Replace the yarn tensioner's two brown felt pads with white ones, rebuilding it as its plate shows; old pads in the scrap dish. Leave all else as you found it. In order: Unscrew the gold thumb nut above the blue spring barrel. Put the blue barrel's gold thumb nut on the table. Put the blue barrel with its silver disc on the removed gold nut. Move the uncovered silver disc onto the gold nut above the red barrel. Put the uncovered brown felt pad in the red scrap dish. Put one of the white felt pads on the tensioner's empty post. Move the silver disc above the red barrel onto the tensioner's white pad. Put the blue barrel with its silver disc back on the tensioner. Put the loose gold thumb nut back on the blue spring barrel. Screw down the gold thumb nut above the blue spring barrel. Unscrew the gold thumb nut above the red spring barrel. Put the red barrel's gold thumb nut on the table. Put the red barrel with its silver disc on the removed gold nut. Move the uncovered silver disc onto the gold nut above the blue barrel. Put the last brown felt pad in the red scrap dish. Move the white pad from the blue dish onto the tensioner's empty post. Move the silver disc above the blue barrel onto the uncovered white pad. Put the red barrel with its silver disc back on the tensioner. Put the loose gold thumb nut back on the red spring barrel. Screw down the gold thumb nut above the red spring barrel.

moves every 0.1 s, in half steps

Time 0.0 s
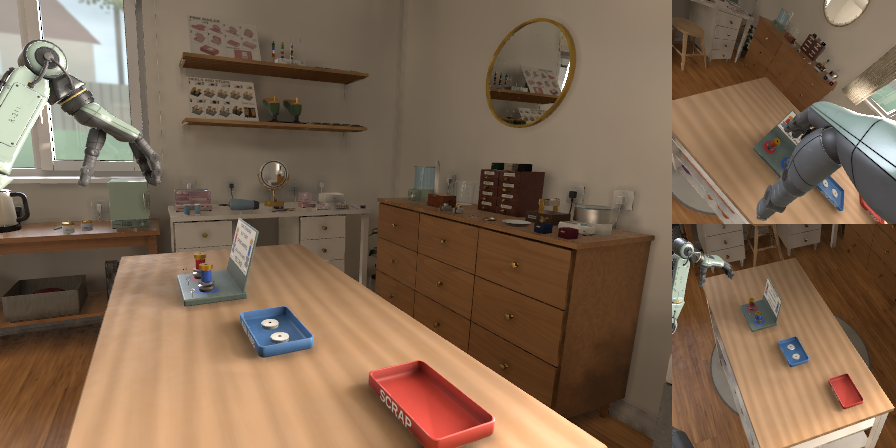C510 R376518481500600500578500563115t519487648i527625649m505626650r484626645e329529415

hold
hold
Ri501500500m501500500r500488501
Ri502500500m502500500r500451492
Ri503500500m502500500r502430465
Rm502500500r503441438
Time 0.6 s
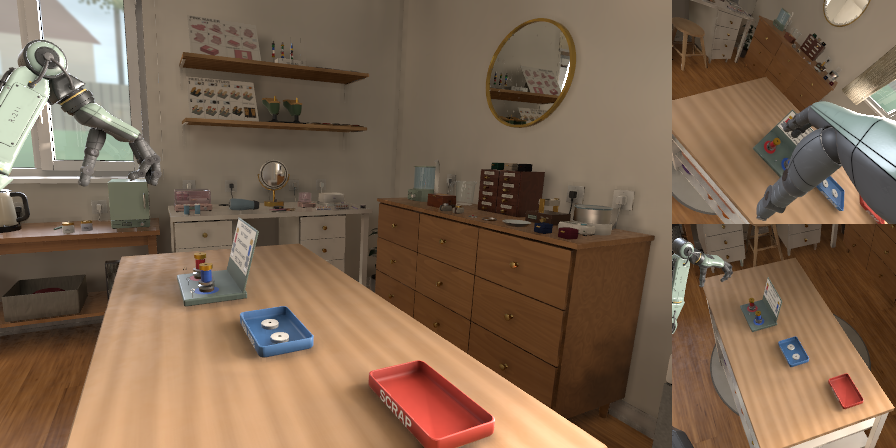C510 R376518481500600500578500563115t519487648i529625649m507626650r483576635e329530415

Rr504473445
hold
Rr500500491
hold
R500494500
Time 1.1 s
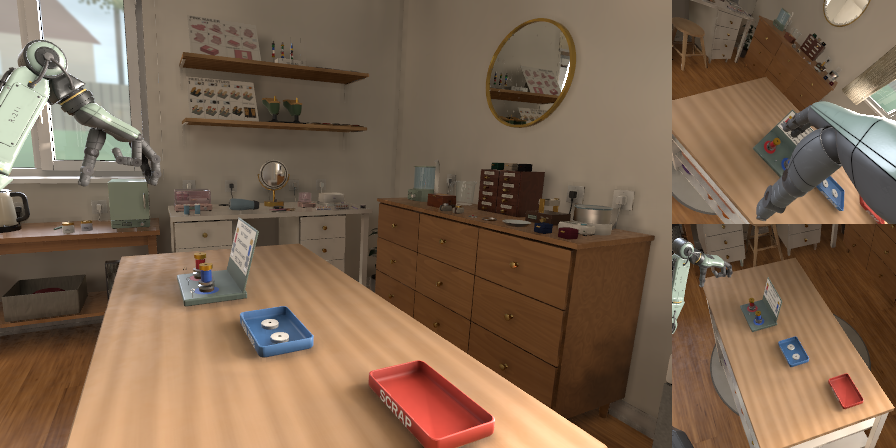C510 R376518481500600500578500563115t519487647i530625649m508626650r487549580e329530415

R500484500e500484500
R500474500e498472498
R500474500e498474498
hold
hold
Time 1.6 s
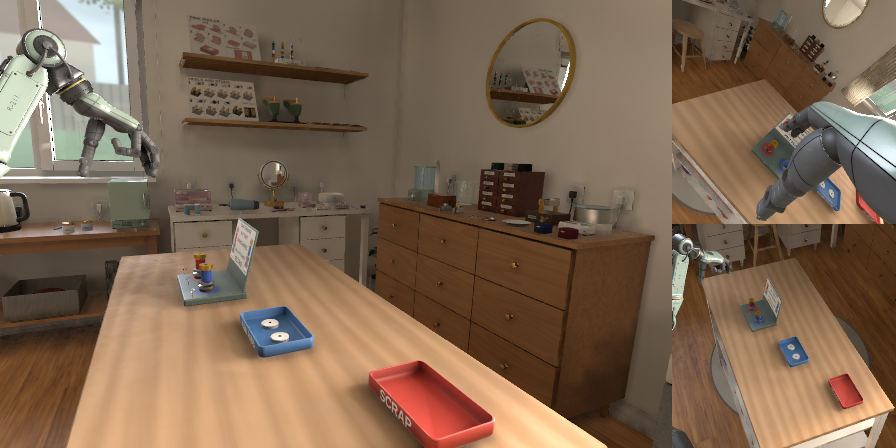C510 R376513481500600500578500563115t519487647i530625649m508626650r487548580e329524415

R500500500
hold
hold
hold
B500500496
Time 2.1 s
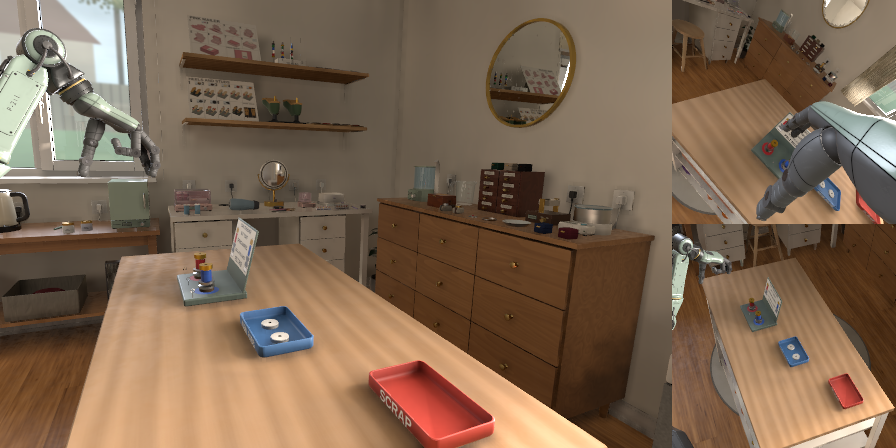C510 R376513481500600500578500563115t519487647i530625649m508626650r487548580e329525415

B500500488
B500500478
R502500498 B500500469
B500500462
R502500498 B500500455
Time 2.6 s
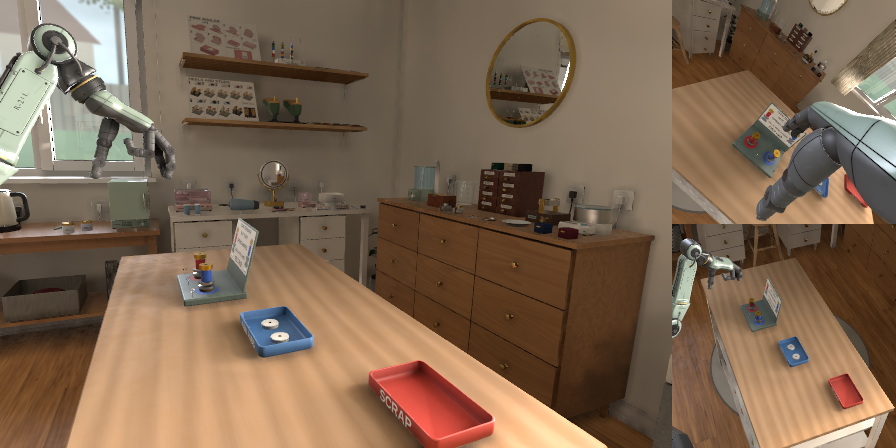C510 R389513471500600500583500556115t519487647i530625649m508626650r487548580e336525410

R502500498 B500500448
B500500443
B500500440
B500500437
B500500436
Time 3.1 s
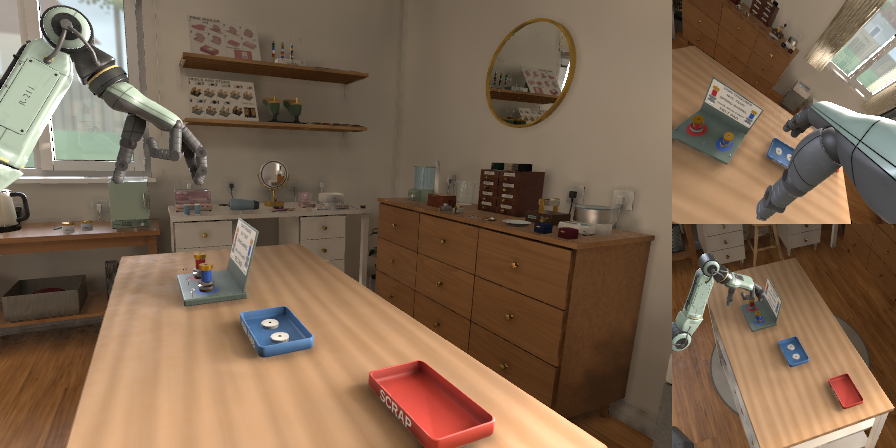C510 R419513438500600500594500534115t519487647i530625649m508626650r487548580e351525394

R500500498 B500500436
B500500437
B500500440
B500500444
B500500450
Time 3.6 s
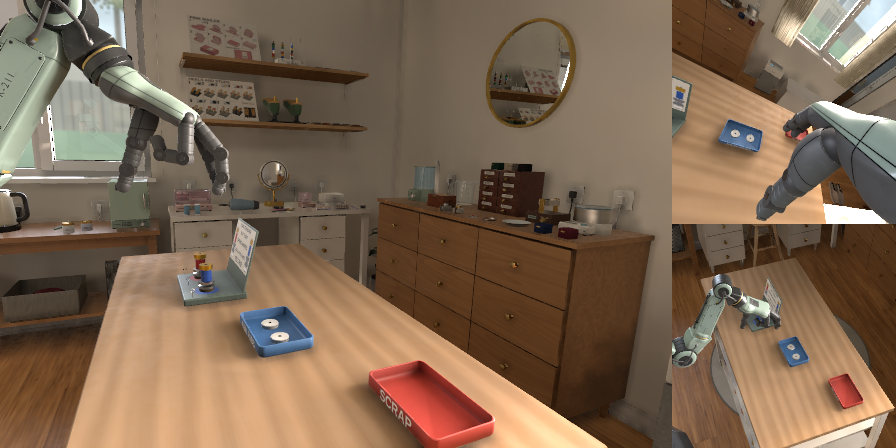C510 R438513401500600500599500511115t519487647i530625649m508626650r487548580e362525373

R500498502 B500500456
B500500463
R498500502 B500500471
B500500480
B500500489
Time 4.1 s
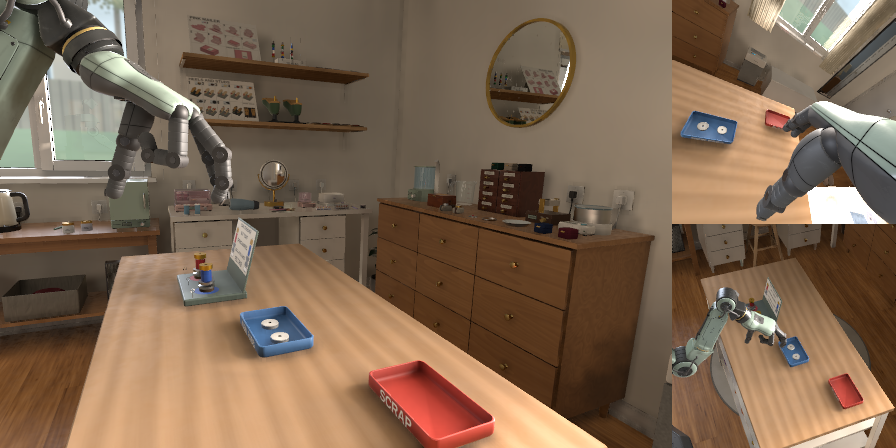C510 R445513382500600500600500500115t519487647i530625649m508626650r487548580e366525361

R500500504 B502500497
B510500501
B522500501
B534500500
B543500500
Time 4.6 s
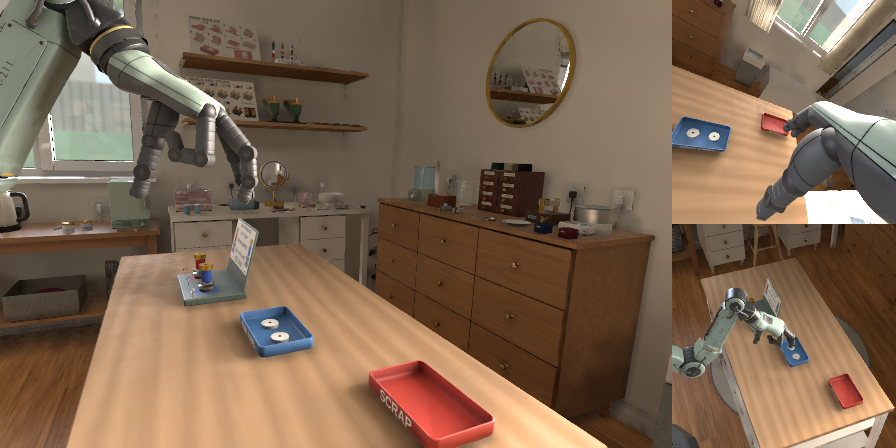C510 R456512382500600500600500499115t519487647i530625649m508626650r487548580e375525361

B550500500
B553500500
B554500500
B553500500
B549500500
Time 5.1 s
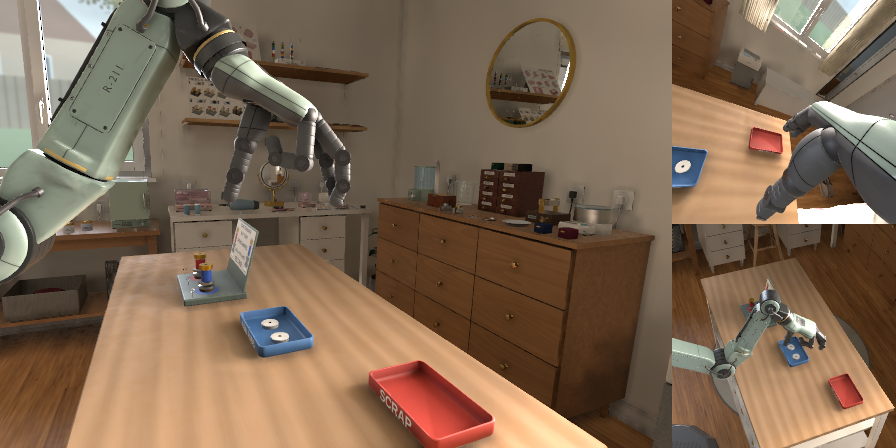C510 R482513382500600500600500499115t519487647i530625649m508626650r487548580e404525361

B542500500
B532500500
B520500500
B509500500
hold
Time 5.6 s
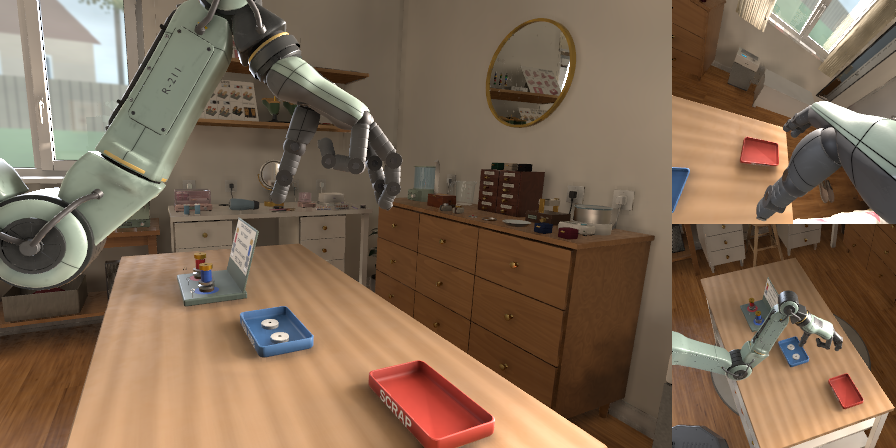C510 R498513382500600500600500499115t519487647i530625649m508626650r487548580e419525361

hold
hold
hold
R491508517500502500500t500501501i500496501m500499500
R476514537500504500500t500505501i500493501m500495500
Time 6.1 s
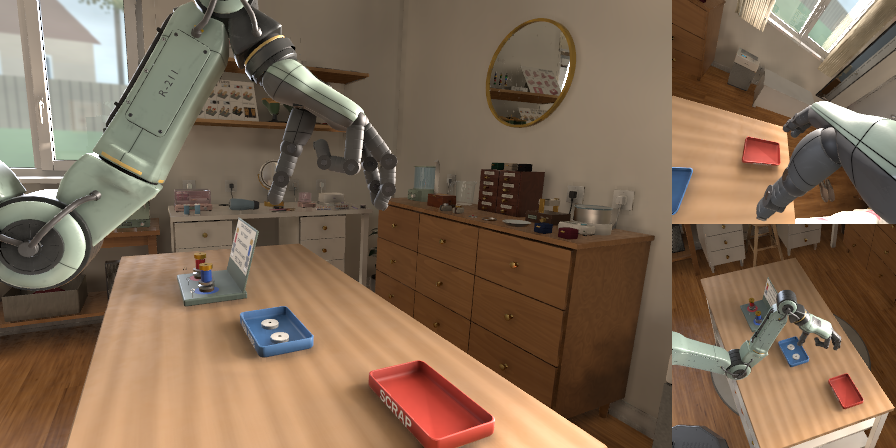C510 R497513383500600500600500499115t519487648i530624649m508626650r487548580e418525362

R461522558500506500500t500508501i500490500m500492500
R452528573500506500500t500510501i500490500m500490500
R449534579500506500500t500510501i500490500m500489500
R447534581500508500500t500507500i500490500m500489500
R445534581500508502500t500505499i500489500m500489500
